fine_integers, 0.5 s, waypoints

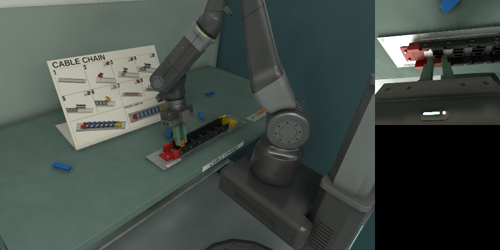R 337 149 44, -27 -3 -96, 10 -100 0, 17. Base. Camera -262 686 593, 63 -59 -52, -65 -76 8
33703,14933,4365,30940,1516,-4338,1684,0,0,0

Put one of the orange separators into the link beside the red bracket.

33731,14754,4372,30942,1516,-4333,0,91,-76,0
